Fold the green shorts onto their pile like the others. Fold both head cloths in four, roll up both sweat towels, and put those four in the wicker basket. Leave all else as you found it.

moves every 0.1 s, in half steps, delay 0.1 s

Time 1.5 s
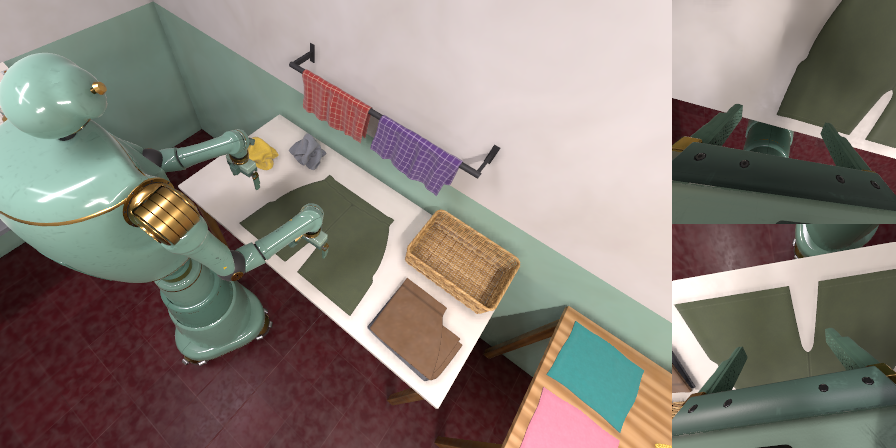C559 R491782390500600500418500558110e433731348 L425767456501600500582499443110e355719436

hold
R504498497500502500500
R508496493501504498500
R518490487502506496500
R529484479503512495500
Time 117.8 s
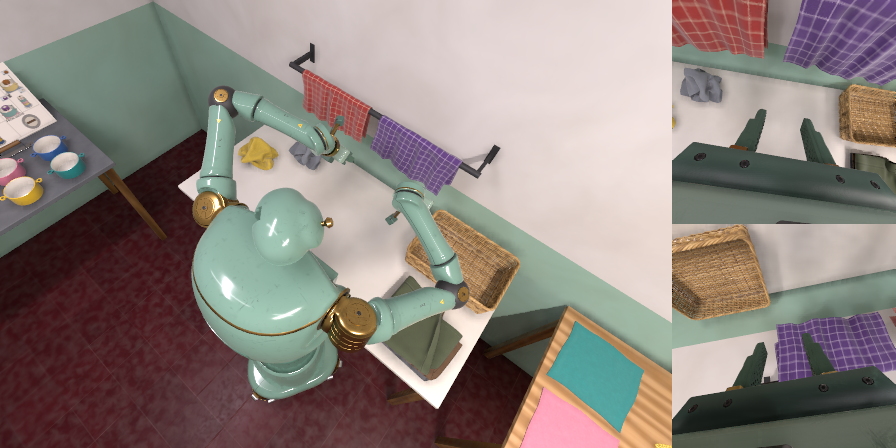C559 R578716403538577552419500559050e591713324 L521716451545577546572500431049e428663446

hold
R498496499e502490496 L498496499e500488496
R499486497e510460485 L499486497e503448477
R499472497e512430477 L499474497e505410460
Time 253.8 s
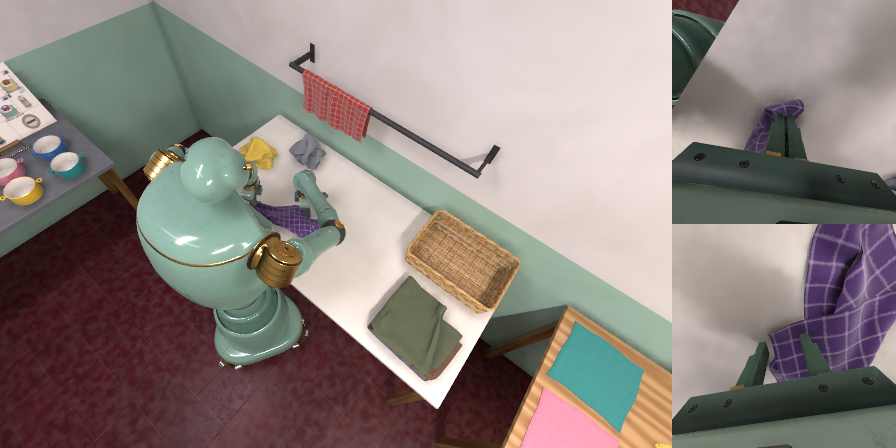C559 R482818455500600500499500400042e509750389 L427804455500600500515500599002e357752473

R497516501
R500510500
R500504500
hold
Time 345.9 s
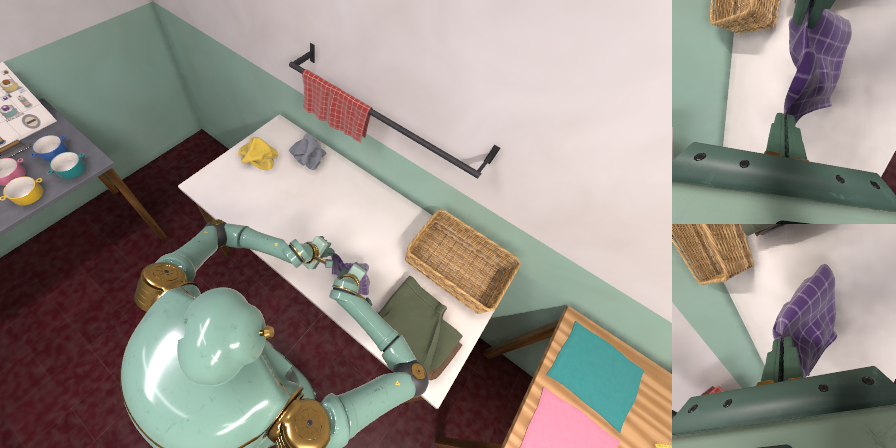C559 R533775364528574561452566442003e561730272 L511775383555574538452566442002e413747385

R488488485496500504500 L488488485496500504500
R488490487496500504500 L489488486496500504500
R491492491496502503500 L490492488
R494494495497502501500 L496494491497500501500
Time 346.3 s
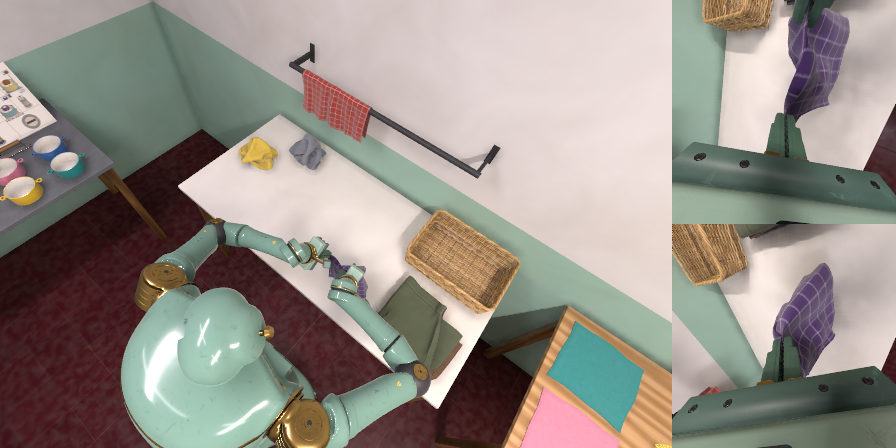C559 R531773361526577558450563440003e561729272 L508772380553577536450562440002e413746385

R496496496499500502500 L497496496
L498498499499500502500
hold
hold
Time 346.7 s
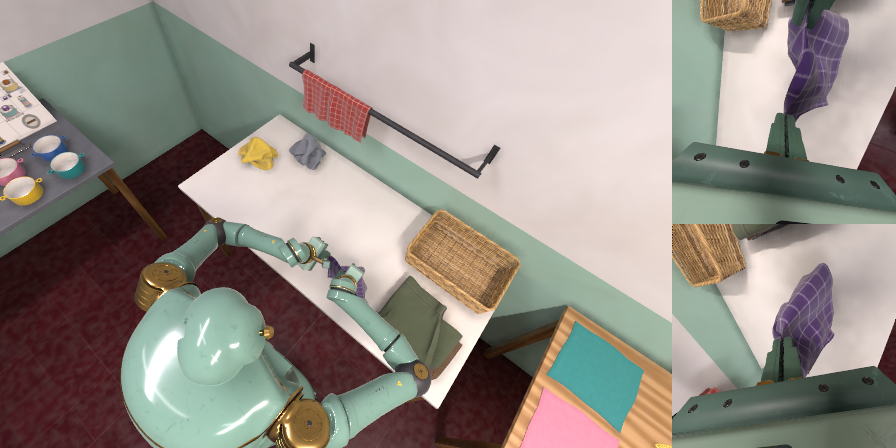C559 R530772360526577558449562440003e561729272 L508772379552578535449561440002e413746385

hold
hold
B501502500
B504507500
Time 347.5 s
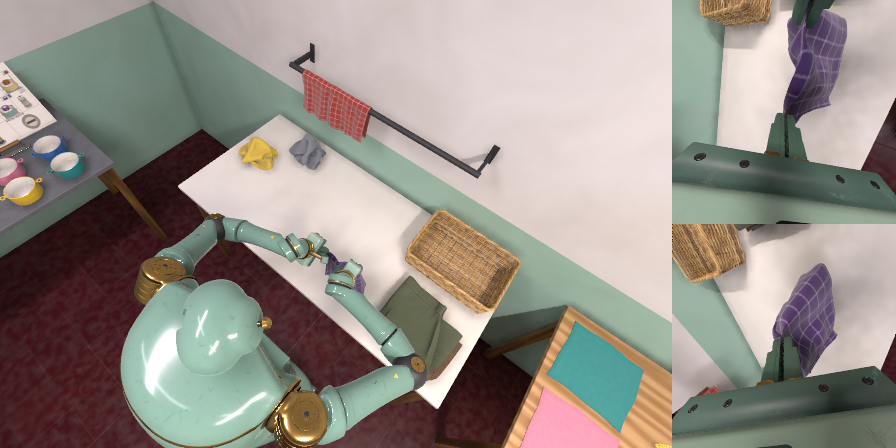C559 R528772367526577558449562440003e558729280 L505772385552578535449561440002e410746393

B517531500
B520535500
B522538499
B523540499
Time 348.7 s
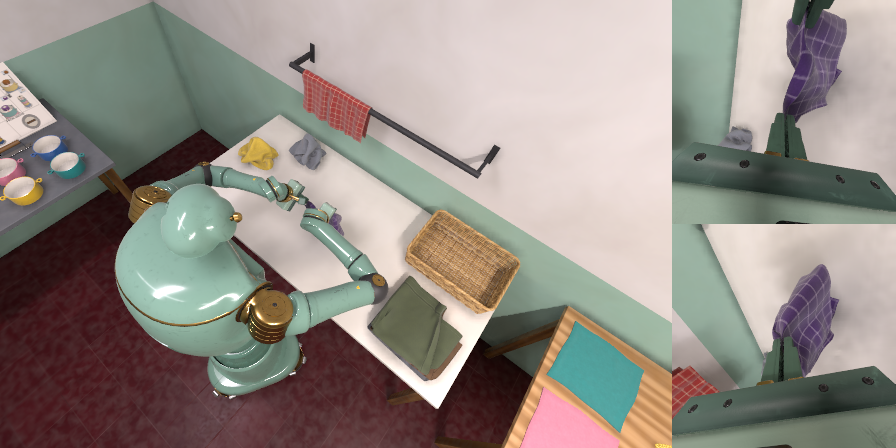C559 R506772425526577558449562440003e536729340 L483772444552578535449561440002e388746454

B525543500
B523541499
B521538499
B519534500
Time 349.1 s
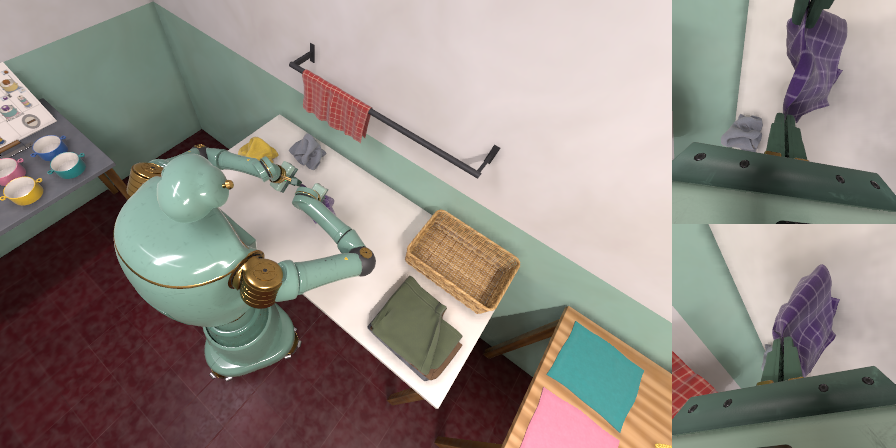C559 R498772446526578558449562440003e528729359 L476772465552578535449561440002e380746473

B517530500
B515526500
B513522500
B510517500
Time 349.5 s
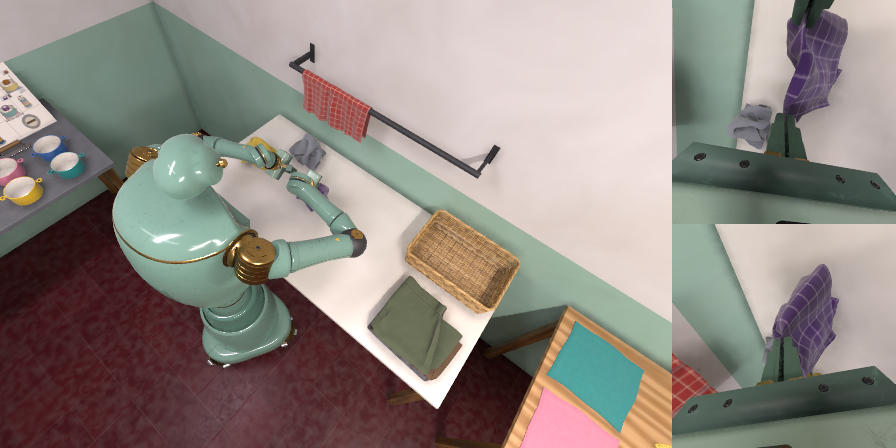C559 R493772459526578558449562440003e524729372 L471772478552578535449561440002e376746486

B507512500
B504507500
hold
hold
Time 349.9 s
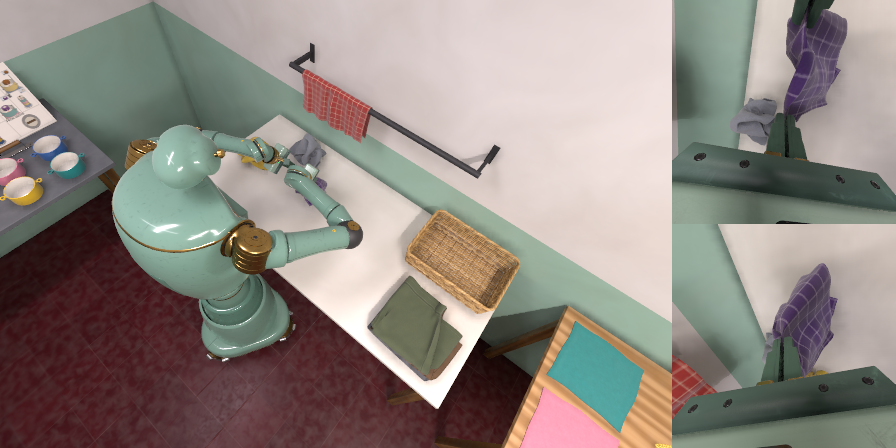C559 R491772465526578558449562440003e522729376 L469772483552578535449561440002e374746490

hold
hold
hold
hold
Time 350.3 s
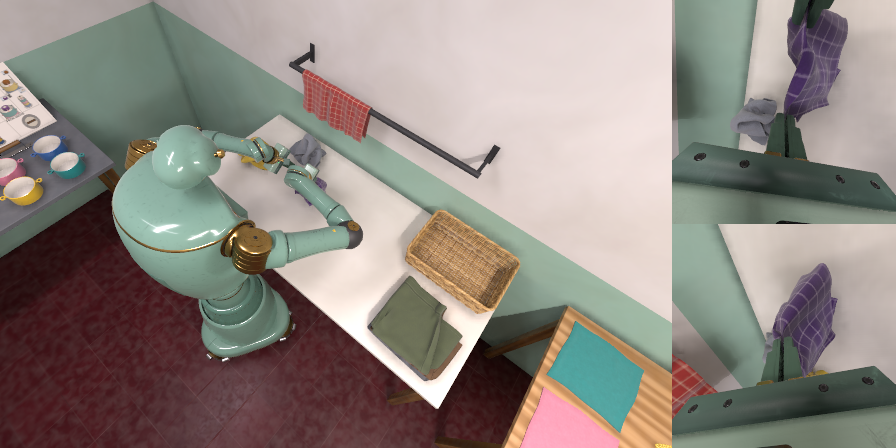C559 R491772464526577558449562440003e522729376 L469772483552578535449561440002e374746490

hold
hold
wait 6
R498502499 L498502499
R498508499 L498508499
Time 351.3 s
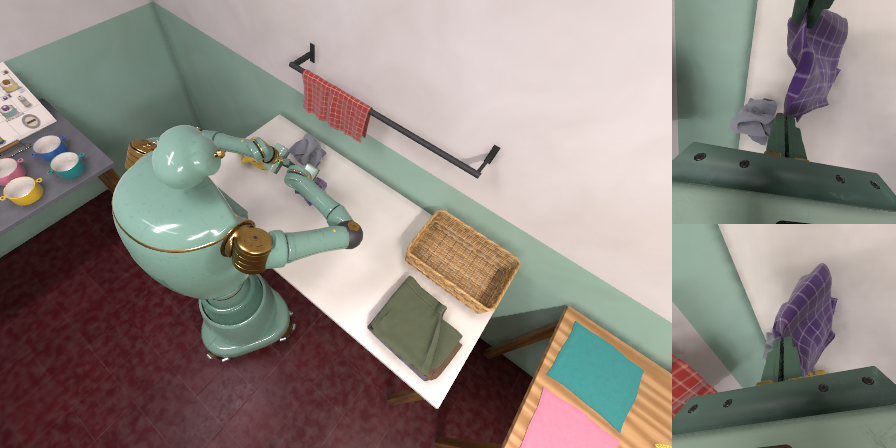C559 R491773464526577558449562440003e522729376 L469772483552578535449561440002e374746490

R497514496 L497514496
R496520496 L496520494
R495526493 L495526493
R492530489 L492530489
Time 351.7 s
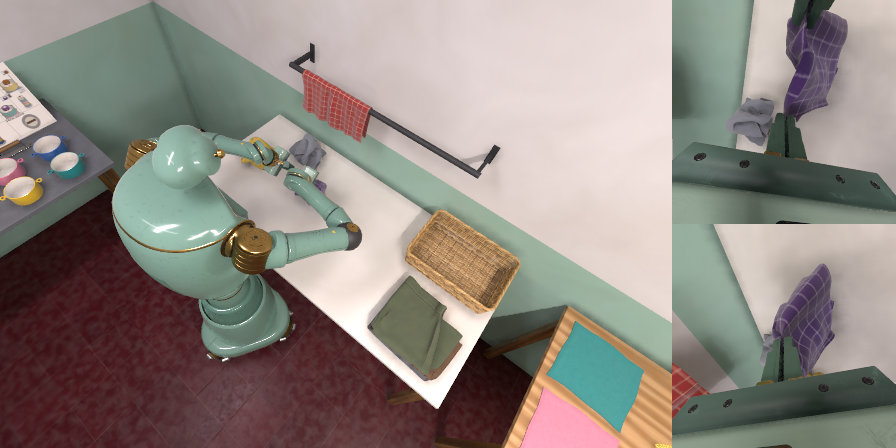C559 R491777463526577558449562440003e521731375 L468776482552578535449561440002e373748489

R489530486 L489530486
R488528485499500502500 L487528482
R483528480496500503500 L483526480497500501500
R480526477496500503500 L479526476496500503500
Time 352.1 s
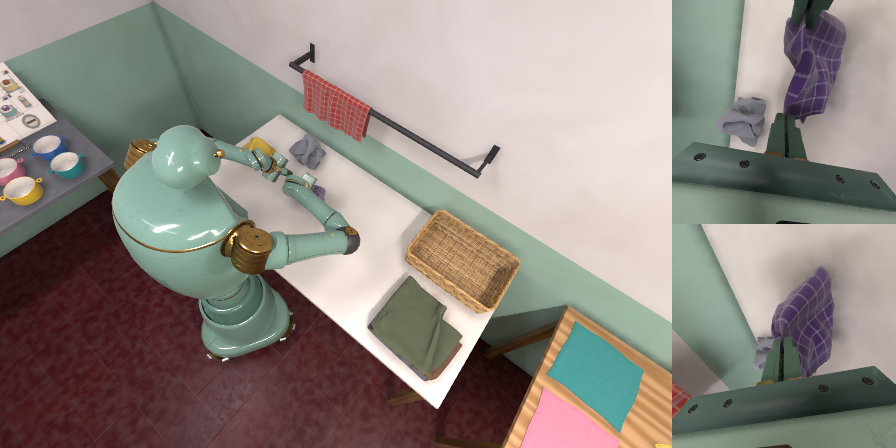C559 R488783461525578557448561440003e521734374 L466782479552578535449561440002e371750487

R479524476496498503500 L479524476496500503500
R479522476496500503500 L479524476496500504500
R480524474496500504500 L479522476496500504500
R479524476495500506500 L480522474496500504500
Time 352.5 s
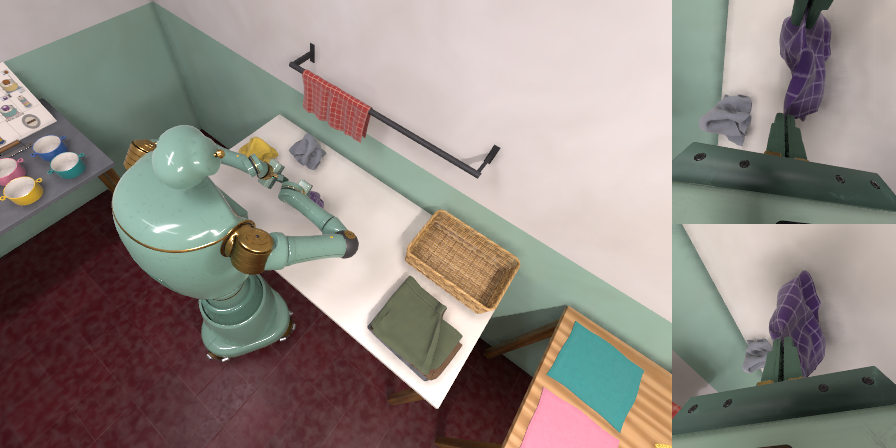C559 R483789454523581554447557437003e519739372 L461788473550581532447557437002e367754485

R479522476493500505500 L480522474495500506500
R477522475494500504500 L480522474493500505500
R479522476496500504500 L477524475494500504500
R480524474495500506500 L477524475496500504500
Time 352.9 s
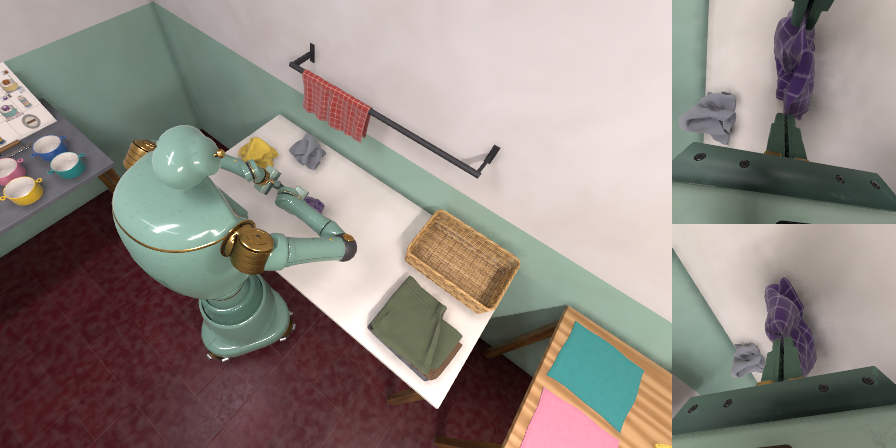C559 R478794449520584551445553435003e518741370 L456794468547584528445553435002e365756483

R480524474493500505500 L480522474493500505500
R479524476493500505500 L481522475493500505500
R479524476493500505500 L479524476495500506500
R479524476493500505500e497506496 L479524476495500506500
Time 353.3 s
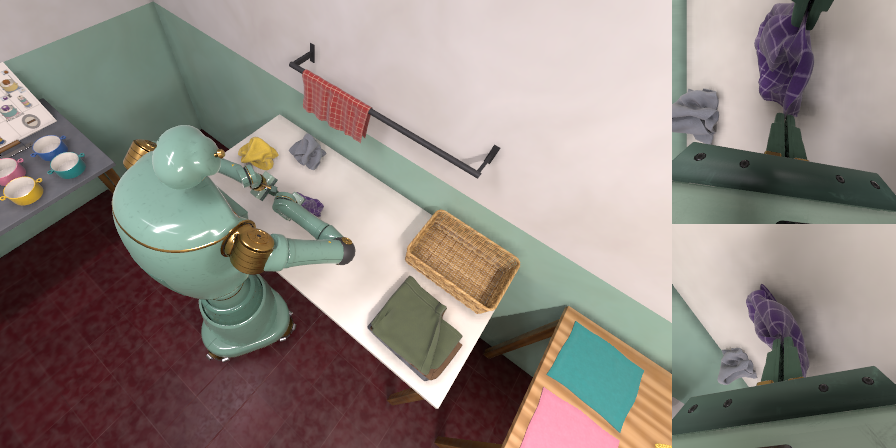C559 R474800444516587546443547432003e517744369 L452799462543587524443547433002e363758481

R479524476493500505500e497506496 L479524476493500505500
R479524476493500505500e496510494 L479524476493500505500
R480524474493500505500e495512493 L479524476493500505500
R480524477495500506500e495512493 L480526474492500507500
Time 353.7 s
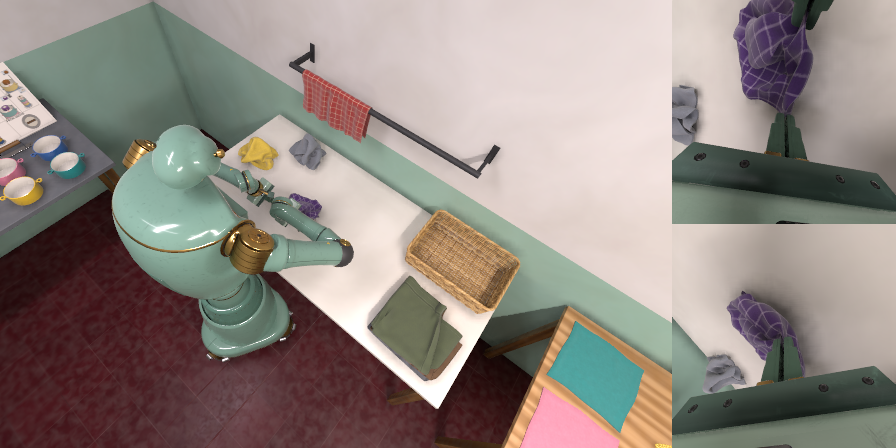C559 R470805439513590542441541430003e516746368 L448804458540589520442542431002e361760479

R480526477495500506500 L480526474492500507500
R481526475493500505500 L480524477493500505500
R480522477493500505500 L480522477495500506500
R479520476493500505500 L479520476496500504500
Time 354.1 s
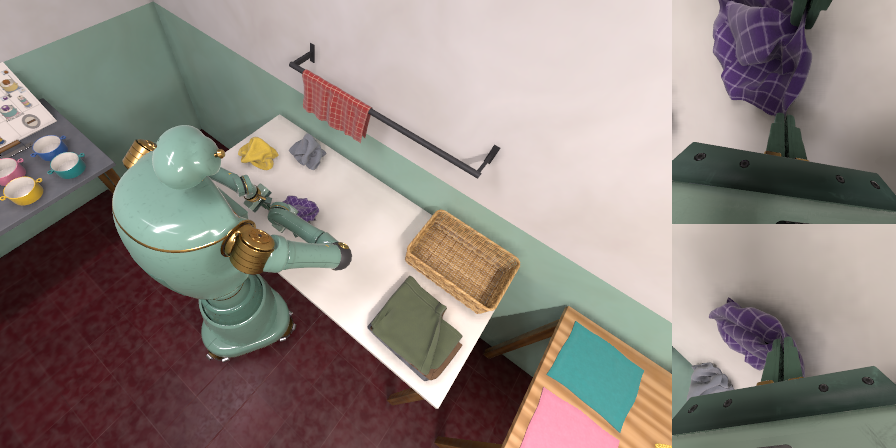C559 R465811433509592537440535428003e515749366 L443810452535592515439535428002e359762477

R482518478496500504500 L481516479496500504500
R486514484496500503500 L486514484
R490508488 L490508488497500501500
R495504493499500502520 L495504493497500501521
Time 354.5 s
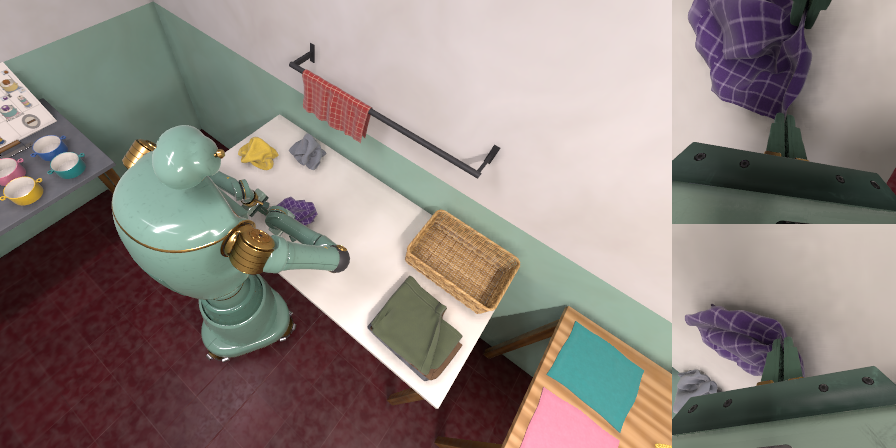C559 R462814429507594535439531427003e513751365 L440813448533593513439532427002e357763475

R497496496499500502500 L497496496
R497488496497500501515 L497488496498500504525
R495478493496500504500 L495478493496500504500
R491472491492500507500 L494470490493500505500
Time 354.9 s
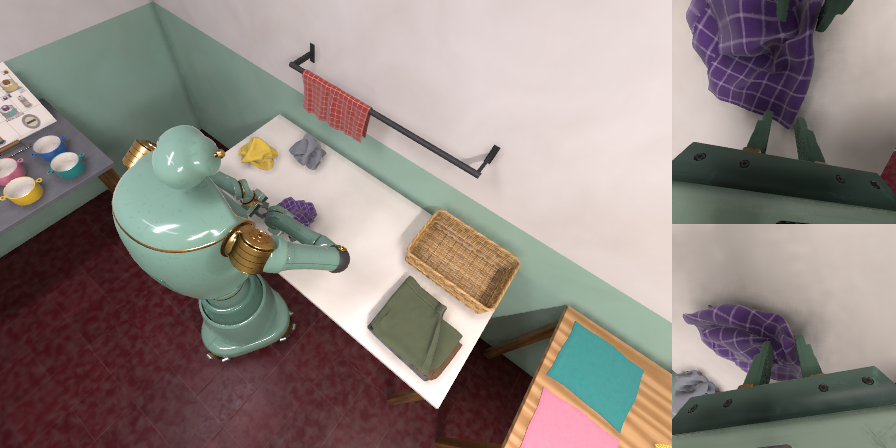C559 R461812428505594533438529427032e514750365 L439811447532594510438529427032e357763476

R495468493492500507500 L494468495492500507500
R496466498493500505500 L497466496492500507503
R500466500493500505500 L500466500492500507500
R501466503493500505503 L503468504493500505500
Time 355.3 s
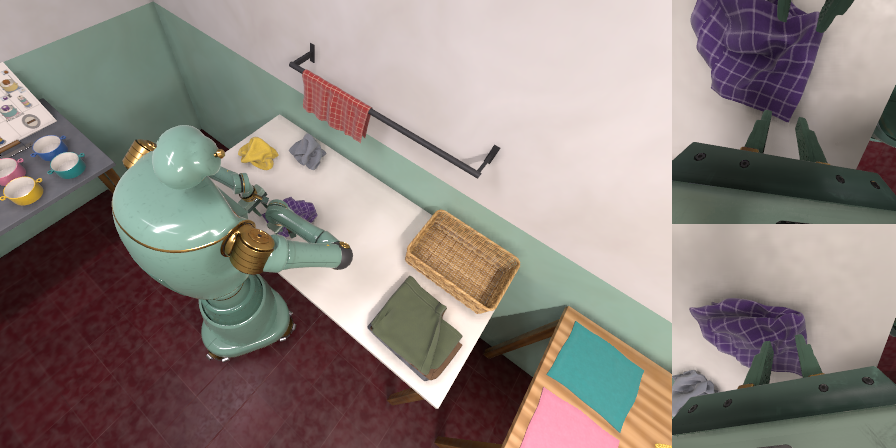C559 R460806427501596528437522425032e516747366 L438805446527596505437522425035e359762478

R503474504496500504500 L503476504496500504500
R501484503496500503500 L502484501
R500492500 L502490501499500502500
hold
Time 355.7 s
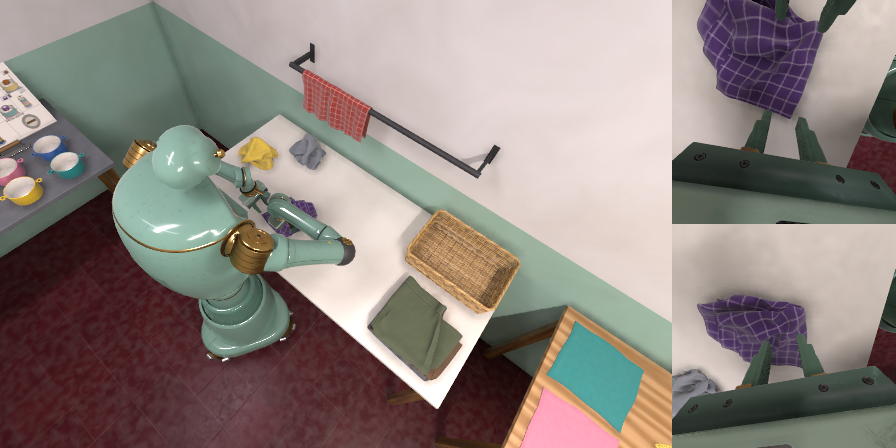C559 R461801428498597524437518425035e518743369 L438800446525597502436518425035e362759480

R500498500
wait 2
R500500500
R499500502
R499500502
hold
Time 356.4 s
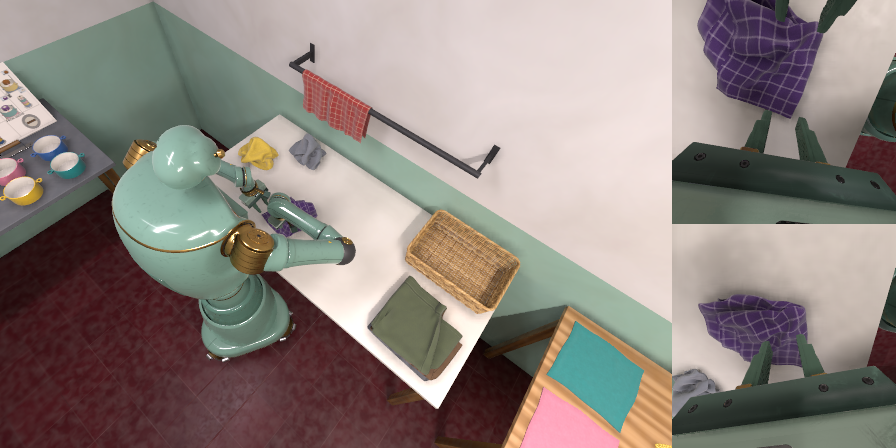C559 R461801428498597524437518425035e518743369 L439800447524597502436518425035e362759480

R500500500
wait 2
R502498501500498500500 L496498503500502500500
R506496501498494499500 L495498506501504503500
R512494504496490498500 L490496511502510505500
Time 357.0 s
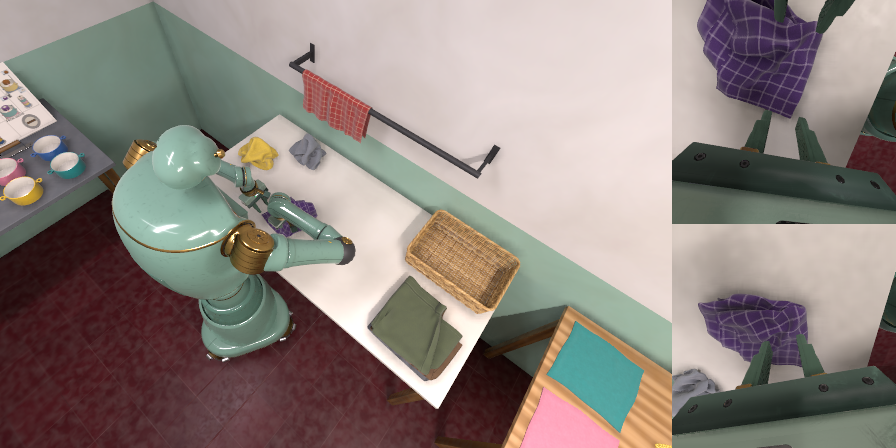C559 R461801428498597524437518424035e518743369 L438800447524597502436518425035e362759481

R516492508495488497500 L486494515504516506503
R521492511494482495500 L480490521506522510500
R524492514493478492503 L478488527507526513500
R527492518491476491500 L476490530507526513500
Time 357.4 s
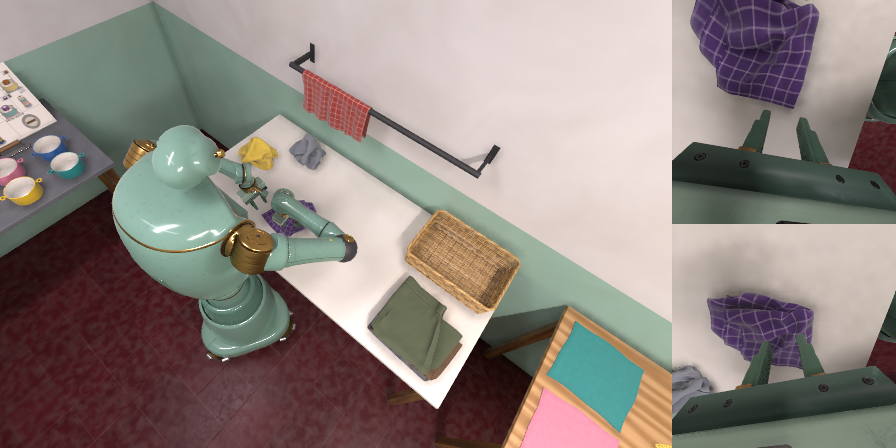C559 R465799430498598520448516416035e519739371 L435798451518598503425516436038e361754485

R525494522490476493500 L477490531505528512500
R524494523490476493500 L477490531505528512500
R525496526491476491500 L478492534507528513503
R525498526491476491500 L480492535507528513500
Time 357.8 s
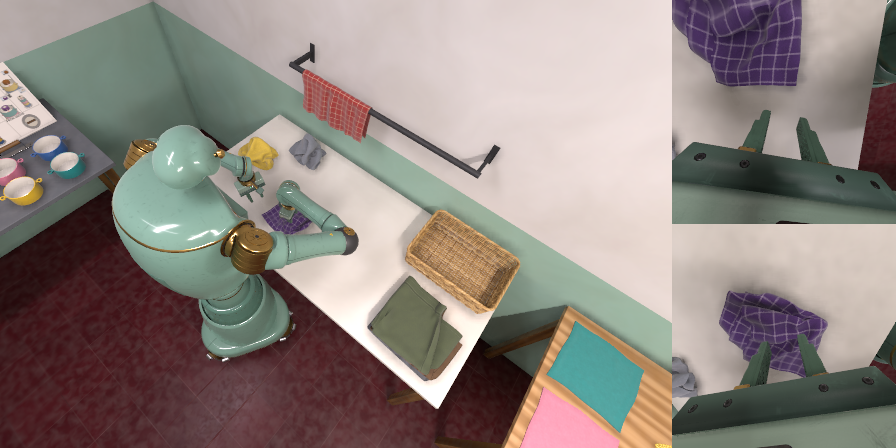C559 R471798435501599513465512407038e519735377 L430796458510599505412511454038e359749489

R524498528492474494500 L482492536506530510500
R520498531494474495500 L483494534501530507500
R520502532493474496500 L485494535497530505500
R515506537494474499500 L486494537498532504500
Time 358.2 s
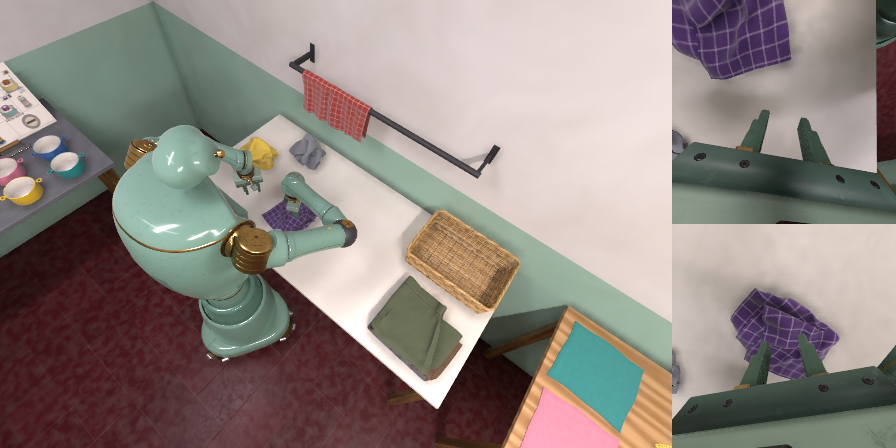C559 R476798442504600507485507401038e517733382 L426795466504600505403506476041e356745491

R510510543497474501500 L487494538498532504500
R504516549497474501500 L489494539496530503500
R501520552497474501500 L491494540496530503500
R496522556497474501500 L491496540498530504500
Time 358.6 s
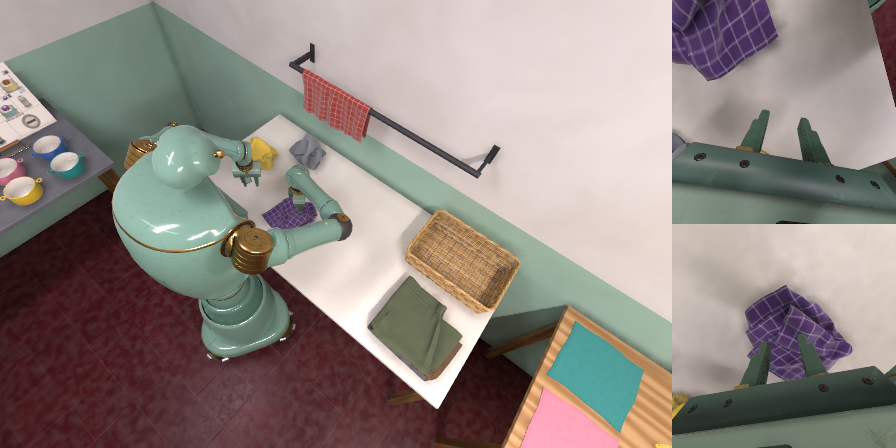C559 R478801452502600503506503400038e512735389 L423793475503600502400503500041e351742493

R496522556497476501500 L492496538498530504500
R495522549497480501500 L494496535498526504500
R495518540497482501500 L495496527499520502500
R495512527500488500500 L498498517499512502500
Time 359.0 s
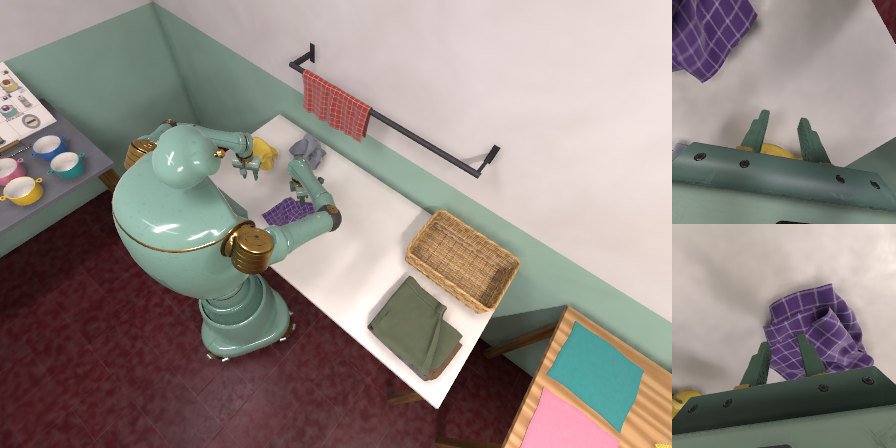C559 R477806463500600500521500402038e505737397 L422793482501600501402500519041e349740493

R496506516502494501500 L499498511499508502500
R498504508 L500498504500504500500
hold
R500498500501500498500
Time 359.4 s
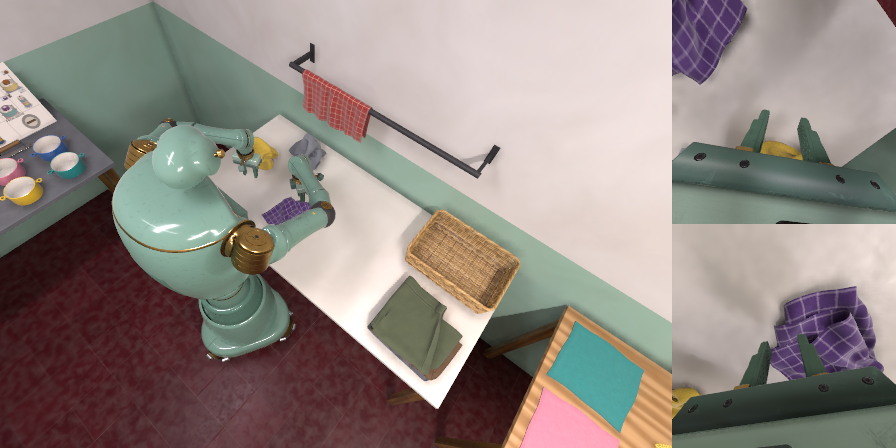C559 R477808467499600500527500404038e501738400 L421793485500600500404500527041e349740493

hold
R500500500500500500503
R500504500
R498506499
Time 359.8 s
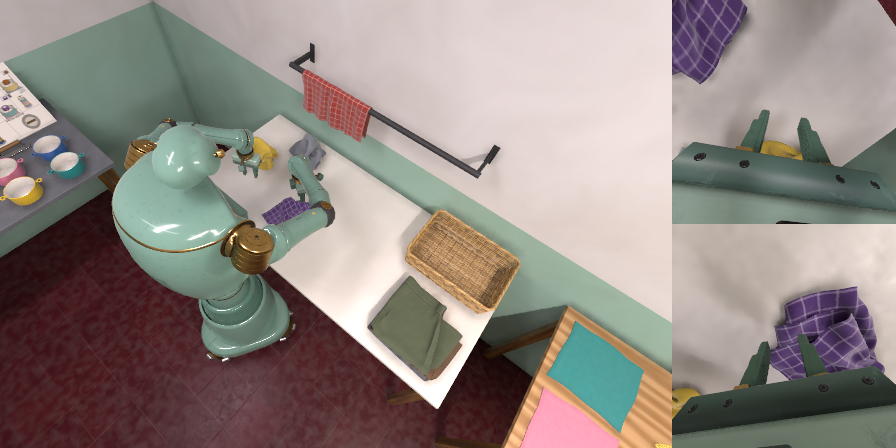C559 R477808467500600500528500404041e500738400 L421793485500600500404500526041e349740493

R498512499
R496520498
R496524498
R498524499
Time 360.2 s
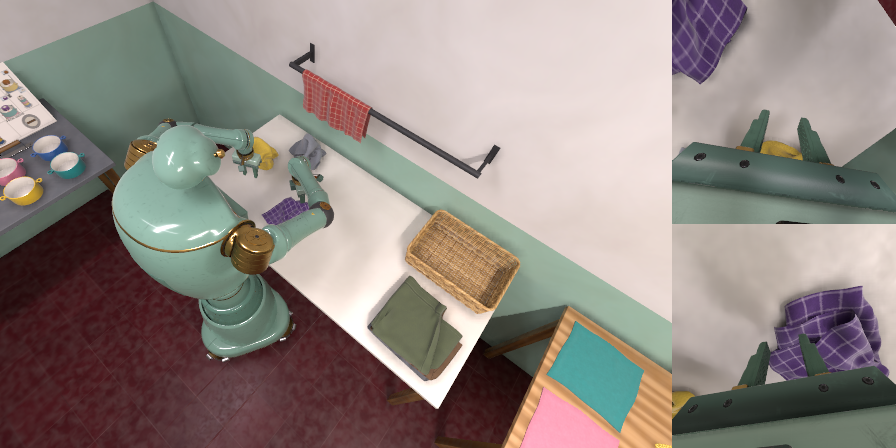C559 R476812467500600500527500404041e499740400 L421793485500600500404500526041e349740493

R501522498
R498522499
R498524499
R500522500
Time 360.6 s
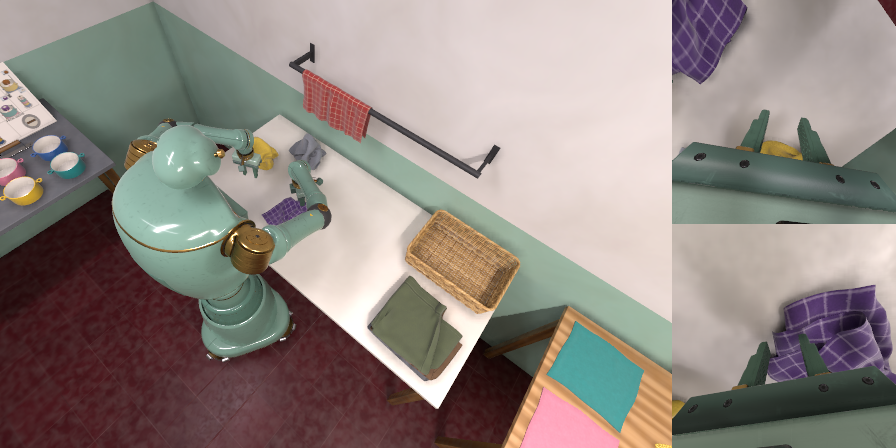C559 R476817467500600500528500404041e496743400 L421793485500600500404500526041e349740493

R501514498
R500508500
R500504500
hold
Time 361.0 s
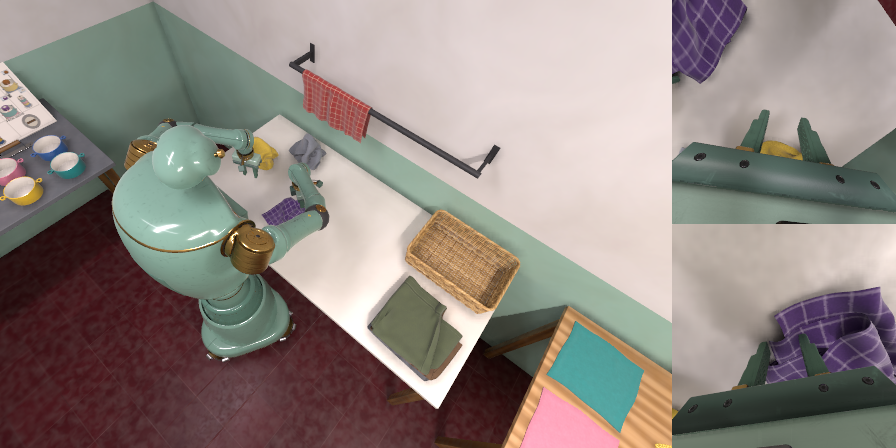C559 R476820467500600500528500404041e495744400 L421793485500600500404500526041e349740493

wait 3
R498498499
hold
hold
R501500498500500500495
hold
